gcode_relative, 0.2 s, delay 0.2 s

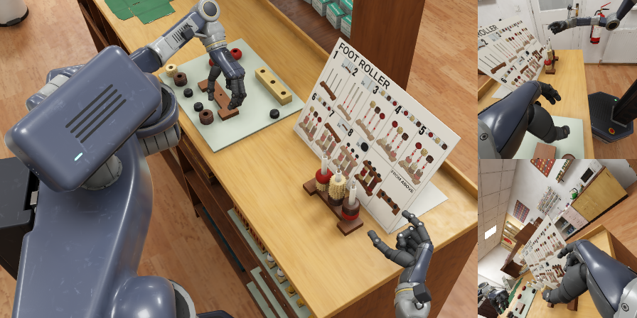R 533 29 1022, -36 93 -1, 93 36 0, 50, tips 15 3 124, 15 91 125, 6 44 75, -10 40 66, -21 39 60. L 229 514 992, -34 -37 -86, -74 67 0, 54, tips 15 -12 124, 24 -81 125, 6 -81 125, -10 -40 66, -21 -39 60. Base. Camera 231 -490 1972, 1 63 -78, 99 -14 -10

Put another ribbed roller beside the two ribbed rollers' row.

T2 G91 G1 X-15.9 Y18.4 Z-26.8 A0.2 B0.0 C1.2 S54.3
